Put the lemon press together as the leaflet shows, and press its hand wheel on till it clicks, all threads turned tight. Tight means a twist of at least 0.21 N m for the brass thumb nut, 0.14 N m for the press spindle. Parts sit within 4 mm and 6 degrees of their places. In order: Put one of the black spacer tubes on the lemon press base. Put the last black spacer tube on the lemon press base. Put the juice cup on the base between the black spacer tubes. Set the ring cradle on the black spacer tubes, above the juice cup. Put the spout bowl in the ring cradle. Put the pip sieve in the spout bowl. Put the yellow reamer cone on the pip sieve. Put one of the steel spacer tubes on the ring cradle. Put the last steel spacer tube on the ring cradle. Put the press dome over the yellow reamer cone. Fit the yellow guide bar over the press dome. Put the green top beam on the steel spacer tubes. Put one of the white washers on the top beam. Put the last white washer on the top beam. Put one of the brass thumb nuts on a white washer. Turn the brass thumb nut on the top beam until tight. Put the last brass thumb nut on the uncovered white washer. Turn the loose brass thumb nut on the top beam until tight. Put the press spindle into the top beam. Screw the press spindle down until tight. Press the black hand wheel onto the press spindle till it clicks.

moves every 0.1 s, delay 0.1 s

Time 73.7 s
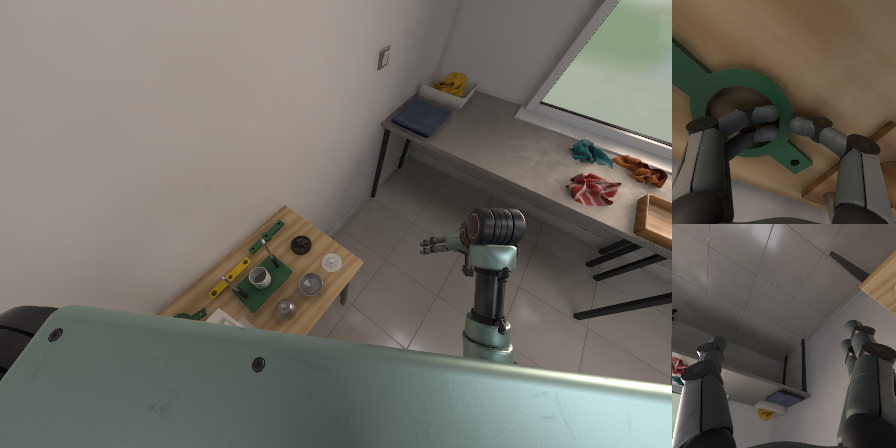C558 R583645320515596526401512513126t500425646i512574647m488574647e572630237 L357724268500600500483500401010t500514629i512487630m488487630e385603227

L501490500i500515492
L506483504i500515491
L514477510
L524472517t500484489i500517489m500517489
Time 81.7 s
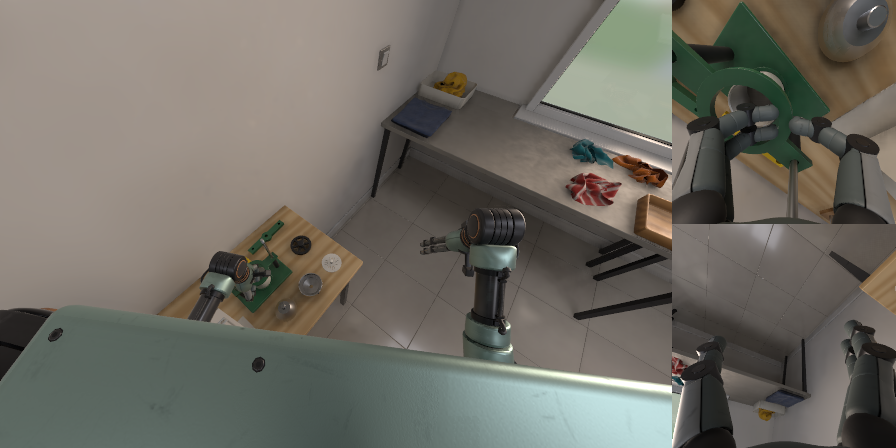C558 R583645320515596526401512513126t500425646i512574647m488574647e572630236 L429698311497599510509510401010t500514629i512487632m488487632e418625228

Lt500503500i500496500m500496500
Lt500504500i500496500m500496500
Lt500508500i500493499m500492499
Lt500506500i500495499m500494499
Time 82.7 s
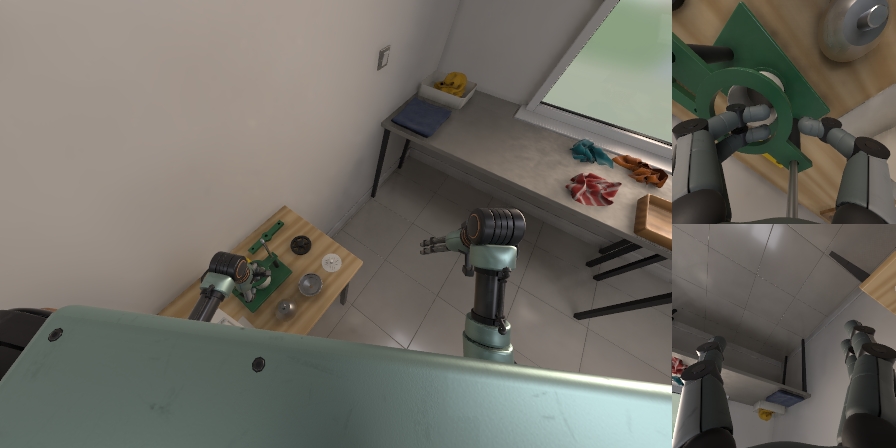C558 R583645320515596526401512513126t500425646i512574647m488574647e572630236 L429699311497599510509510401027t500523629i512479631m488479631e418625228

L500482499499500499500
L500481499498500499500
L500485499
L500492499499500500500
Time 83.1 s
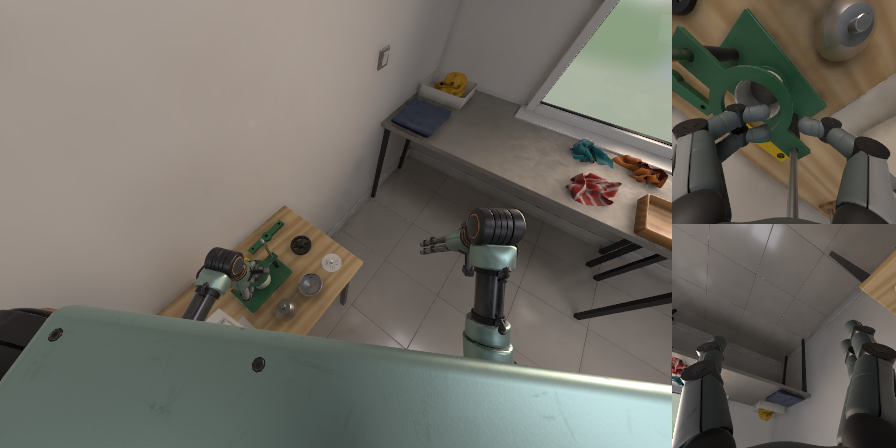C558 R583645320515596526401512513126t500425646i512574647m488574647e572630237 L429693311498600508509509401027t500523629i512479631m488479631e415624228

L500497499
hold
hold
hold
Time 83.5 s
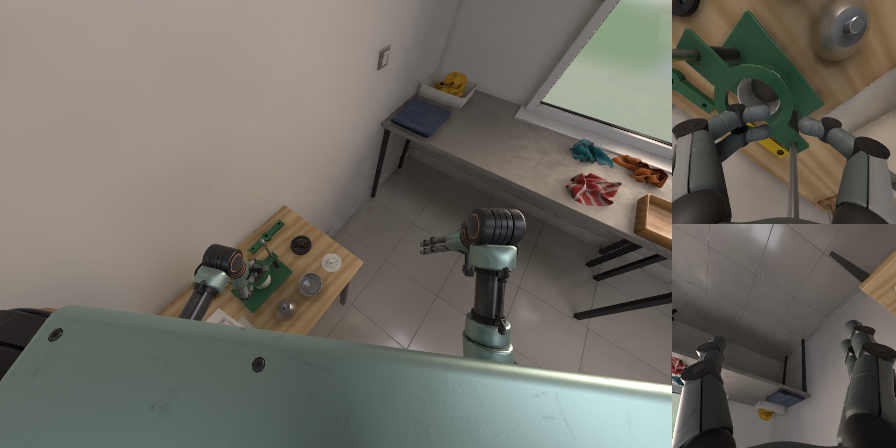C558 R583645320515596526401512513126t500425646i512574647m488574647e572630236 L429691311498600507509508401027t500523629i512479631m488479631e414624229

hold
hold
L500500500
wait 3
B499498497
B495491485
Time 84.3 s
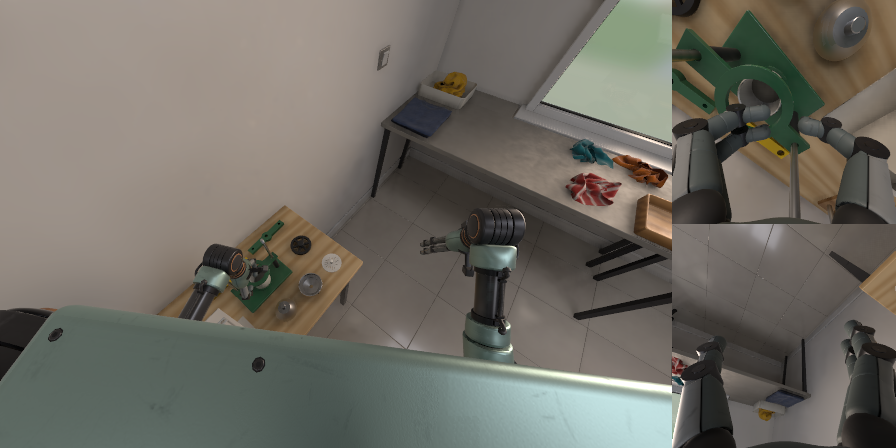C558 R583645320515596526401512513126t500425646i512574647m488574647e572630236 L429691311498600507509508401027t500523629i512479631m488479631e414624229

B490480468
L503497497 B484470453
B480464443
B479462440
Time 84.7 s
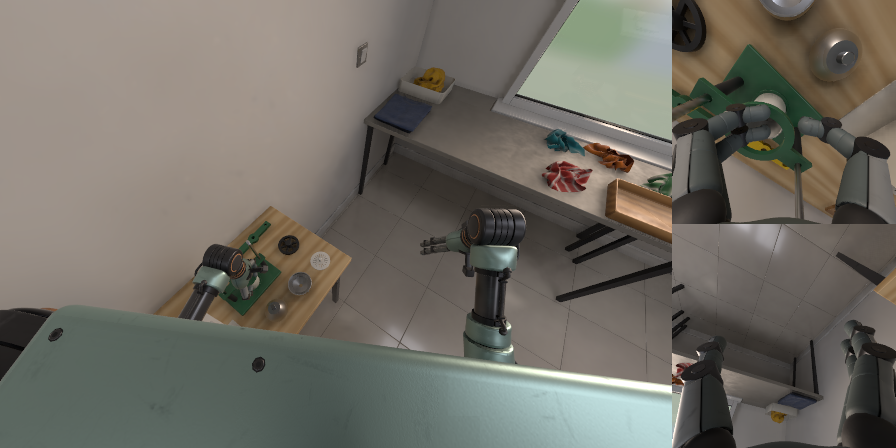C558 R584645319515596525402512513126t500425646i512574647m488574647e578629232 L430692310499600507509507401027t500523629i512479631m488479631e419623228

B482466446
L497500500 B487474459
B493486477
hold
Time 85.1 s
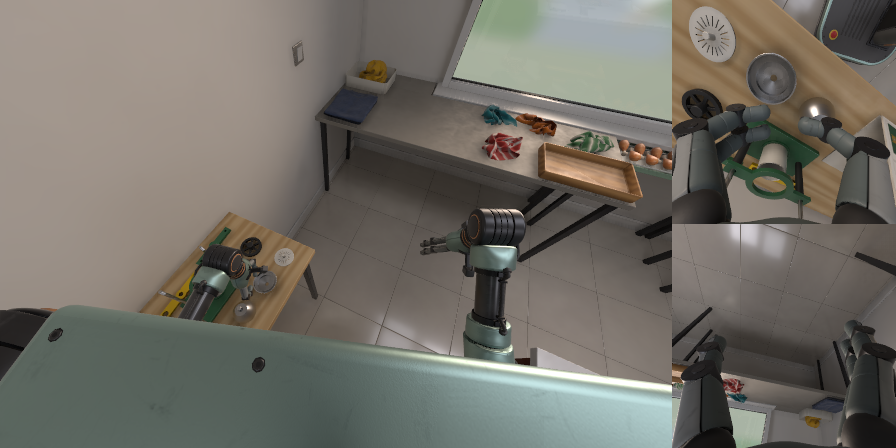C558 R582646321514596526401511513126t500425646i512574647m488574647e569630238 L427690311497600508509508401027t500523629i512479631m488479631e411624230

hold
hold
hold
hold
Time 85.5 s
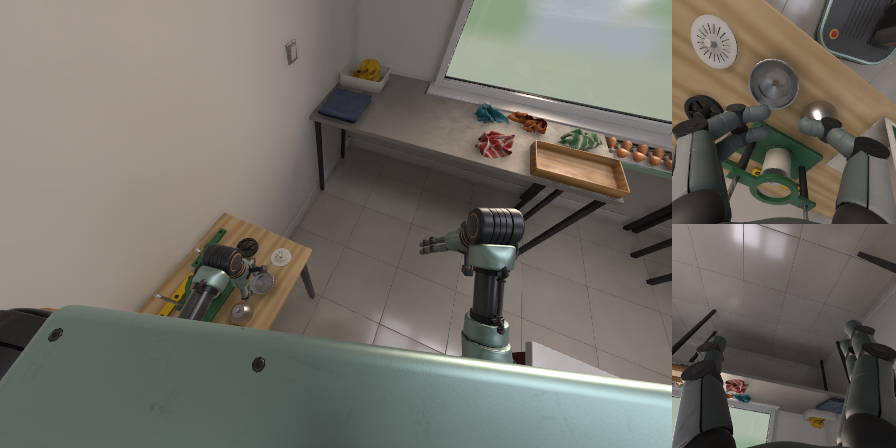C558 R584645320515596526402512513126t500425646i512574647m488574647e573630236 L429691311498600507509507401027t500523629i512479631m488479631e416624229

hold
hold
hold
hold
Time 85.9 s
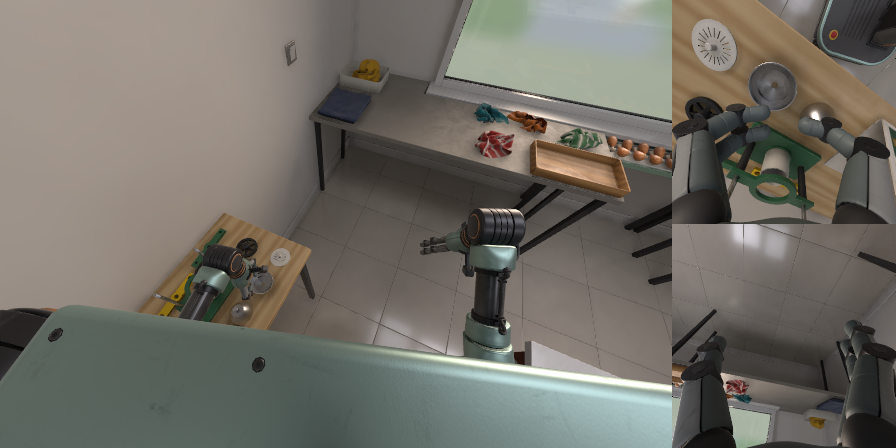C558 R583645320514596526401511513126t500425646i512574647m488574647e571630237 L428691311498600508509508401027t500523629i512479631m488479631e413624229

hold
L501513510498500499500t500508501i500492500m500492500
L502527520495500499500t500513505i500484508m500483508
L502529518495499499500t500517513i500476516m500476516
